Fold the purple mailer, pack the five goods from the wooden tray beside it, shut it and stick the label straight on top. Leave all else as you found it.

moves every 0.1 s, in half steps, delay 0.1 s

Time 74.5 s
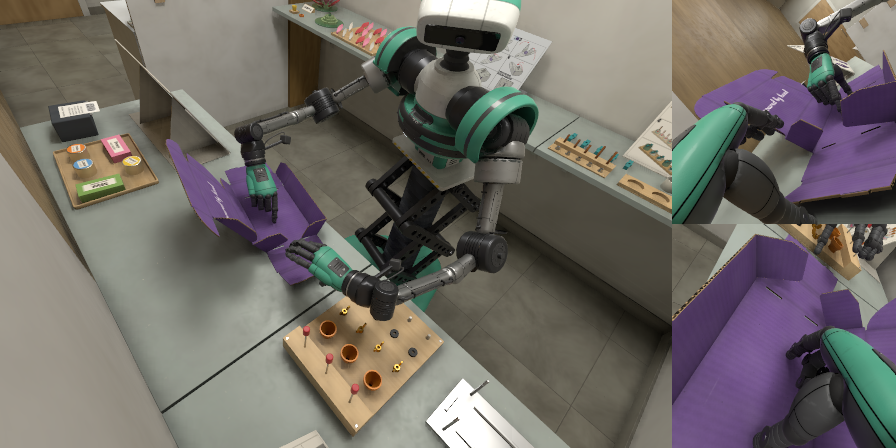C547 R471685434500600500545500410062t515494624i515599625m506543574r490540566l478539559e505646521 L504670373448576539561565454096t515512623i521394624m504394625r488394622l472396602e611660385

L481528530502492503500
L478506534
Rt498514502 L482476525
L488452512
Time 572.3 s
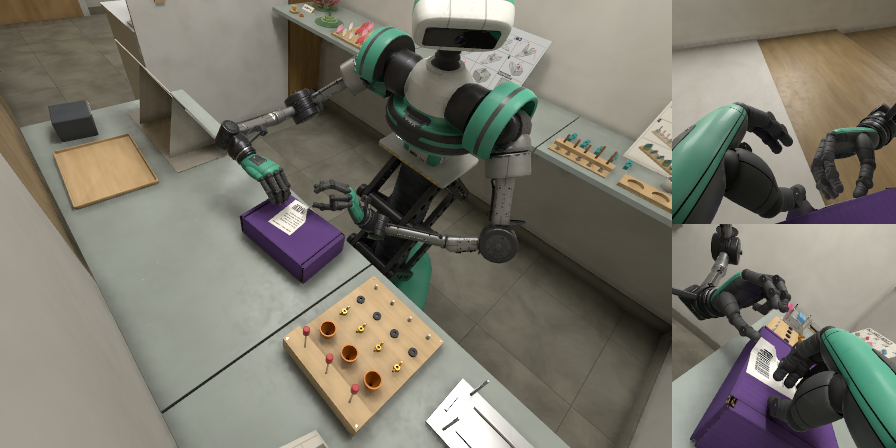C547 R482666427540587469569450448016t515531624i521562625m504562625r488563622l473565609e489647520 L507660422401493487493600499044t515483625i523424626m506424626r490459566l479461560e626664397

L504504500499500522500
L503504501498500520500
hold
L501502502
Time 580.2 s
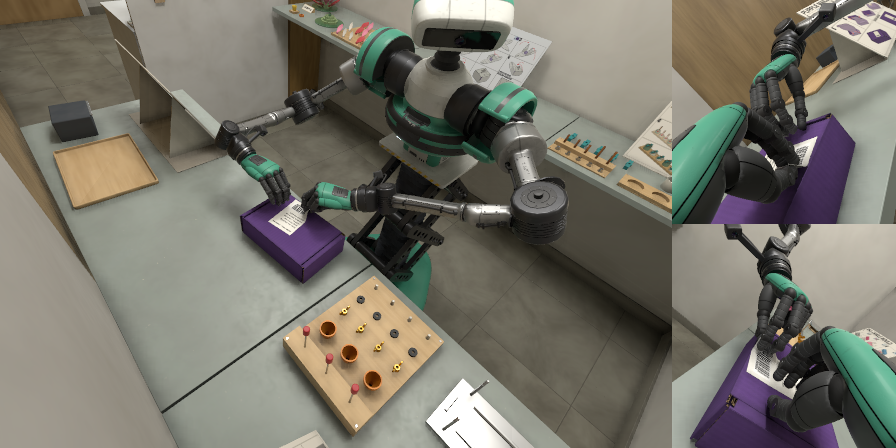C547 R482667427540586469569450448015t516532624i521562625m504562625r488563622l473565609e488648520 L501666419444582511581557487000t515462623i523451624m506446625r490458556l478458551e612607366

L500486496510500508500
Rt499495501 L501484495510502508500
L502484496511502507500
Rt499494502 L502486496511502507500
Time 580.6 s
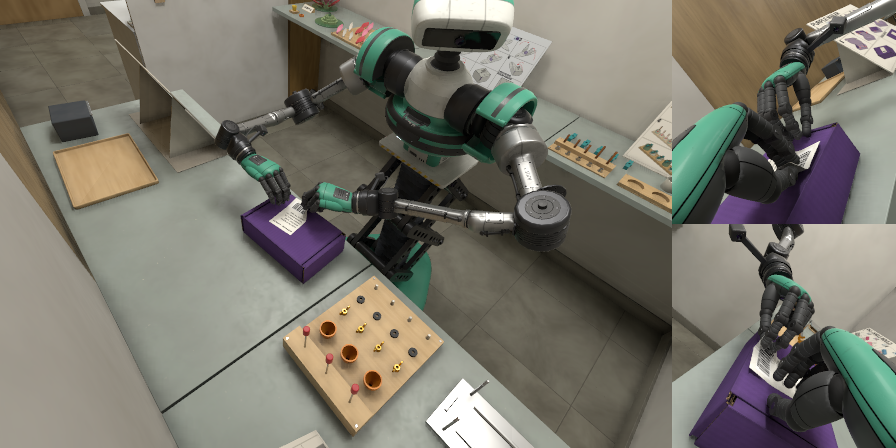C547 R482666427540586469569450447014t516533624i521562625m504562625r488563622l473565609e488648520 L501664418440578518578562490000t515462623i523451624m506447625r490458556l478458551e616612367

Rt498493502 L501486497511500507500t503490497m499505497r500499500
Rt498492502 L501486495511498507500t503489497
Rt497491502 L503482494514498508500m500504498
L502484492514498508500t503487496
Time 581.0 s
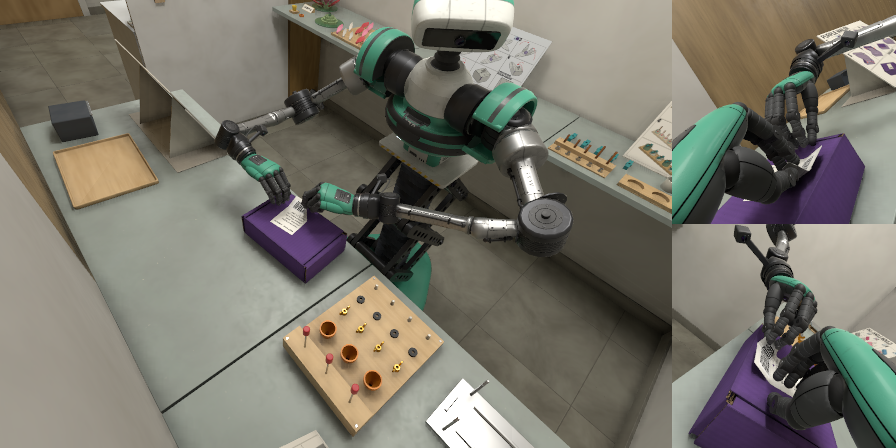C547 R482666427540586469569450447013t517534624i521562625m504562625r488563622l473565609e488648520 L501662417436573525574567496000t514464624i523452624m506449625r490457556l478458551e622619368

Rt497490502 L502486492513498506500m500503499
Rt497489502 L503486494515498505500t503486496
Rt497488502 L503484494515498505500
Rt496487502 L503486494515498505500t503485495i499502500
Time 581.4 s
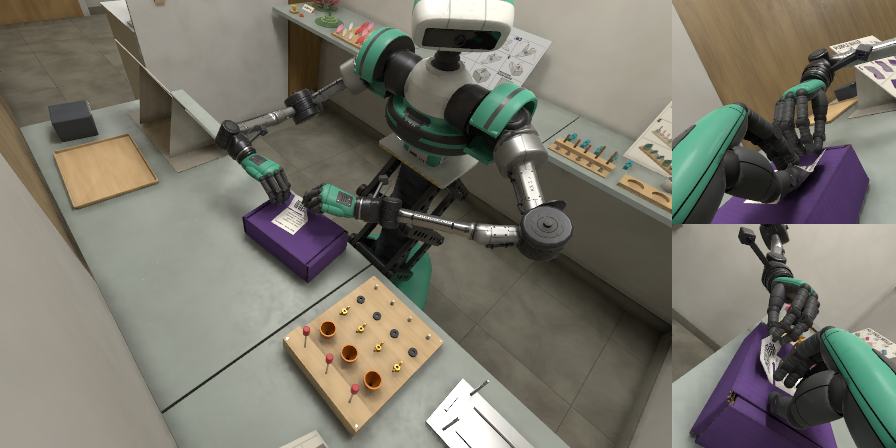C547 R482666427540586469569450448012t516535624i521562625m504562625r488563622l473565609e488648520 L501660416433567531571570504000t515464625i523451624m506450625r490457556l478458551e625625369

L502486492514498508500
Rt496486502 L502486492514498508500i499503499
Rt496485502 L503488494512498505500t504485495
Lm500501500
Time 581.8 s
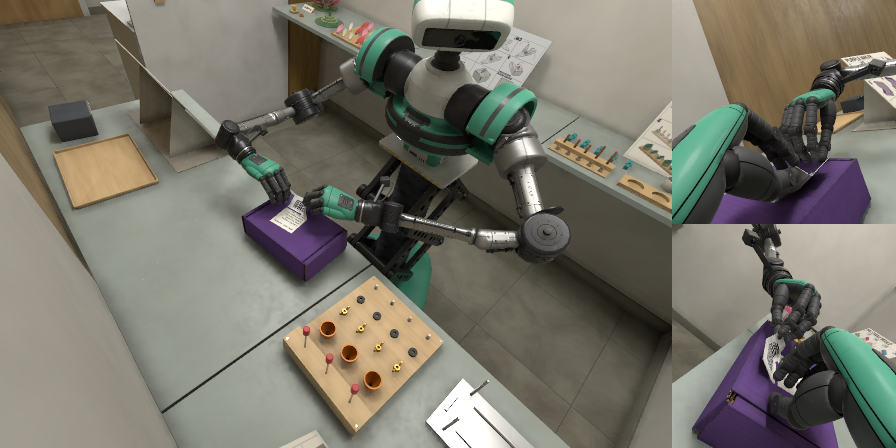C547 R482666427540586469569450448012t515535624i521562625m504562625r488563622l473565609e488648520 L501658415430561536568572511000t514464625i523451624m506451624r490457556l478458551e628630371

Rt497484502 L502494499501500502500t504485495
Lm500503499
Rt497484502
Lt505486496
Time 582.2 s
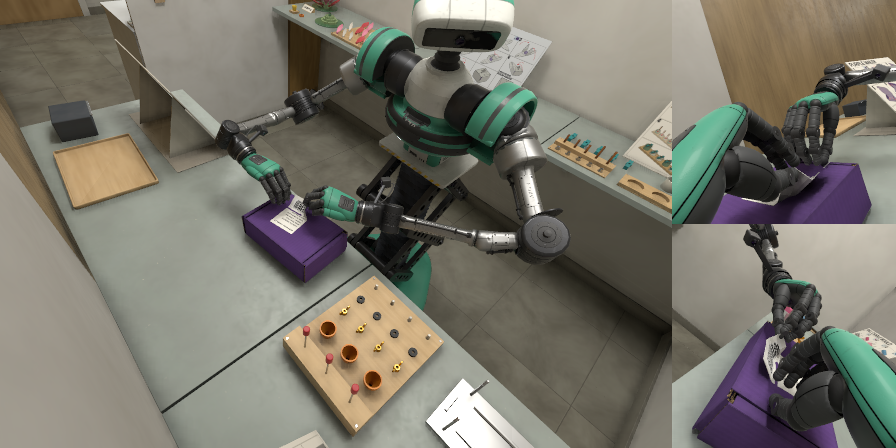C547 R482666427540586469569450448014t514533624i521562625m504562625r488563622l473565609e488648520 L501658415429560537568573513000t514464625i523452624m506452624r490457556l478458551e629632372

Lt504490497i501500500m500500501r500500501l500500501
Rt498485502 Lm500500501r500500502l501501502
L500498500t501490497m500501499r500501502l501501502
Lm500501499r500501502l501501502
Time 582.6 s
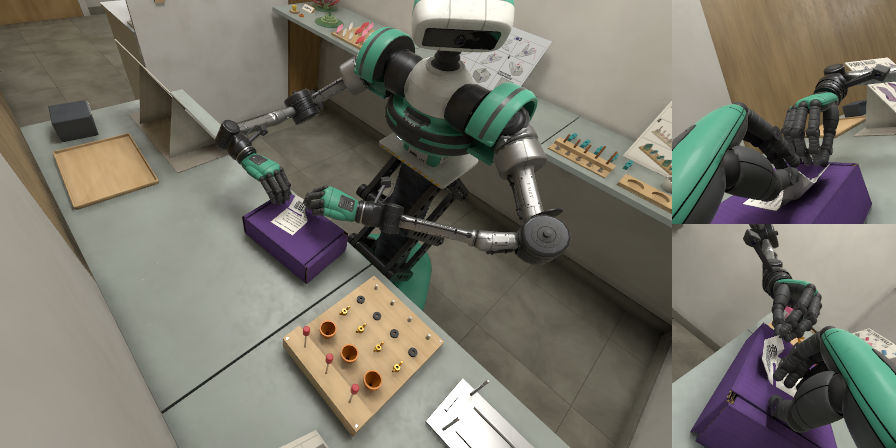C547 R482666427540586469569450448015t514532624i521562625m504562625r488563622l473565609e488648520 L501658415429560537567573513000t515464625i523452624m506453624r490458557l478459552e629632372

Rt499485502
Li499500500r500500501
L500502496
Rt500486502 L500504496
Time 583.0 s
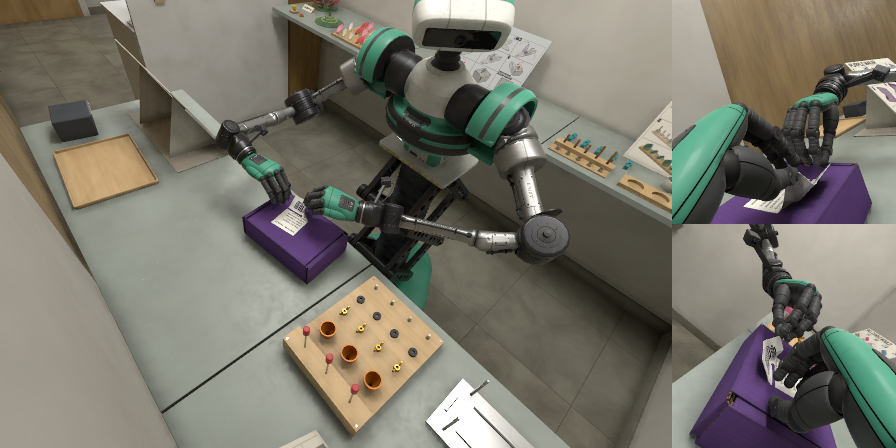C547 R482666427540586469569450448016t514531624i521562625m504562625r488563622l473565609e488648520 L501657415429559537567573513000t515463625i523452624m506453624r490458559l479460554e629632372

Lt501493498m500499500
Lt500495498i501500500
R500500500500500500500t501489501 Lr500500501l500500501
Rt501490501 Lt500496499
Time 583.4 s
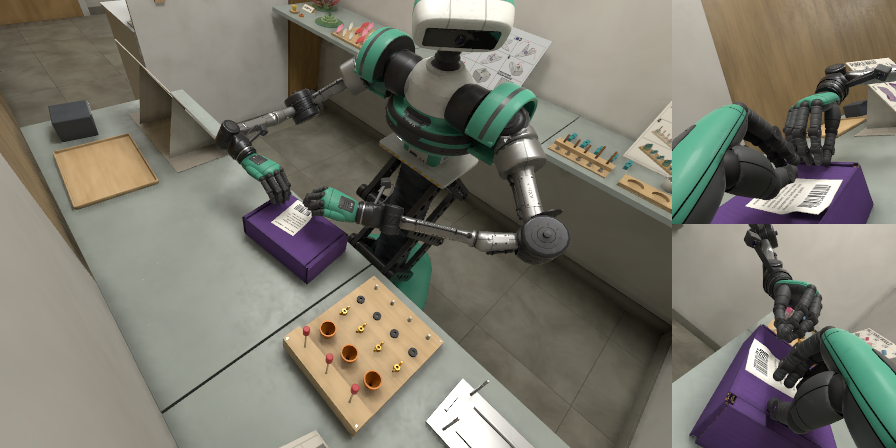C547 R482666427540586469569450448018t514529625i521562625m504562625r488563622l473565609e488648520 L501658414429559537567573513000t515460624i523451624m506451624r490458559l479460554e629632372

Rt501492501
Rt501494501 Li499500500
Rt501495501
R498500501501500502500t501503500i500496500m500496500r500496500l500495500 L502500503498498504500t500498499i500499500m500499500
R499492498506500506500t501506500i500495500m500495500r500495500 L508500509492490514500t500506501i501491502m500490502r500500502l500500502
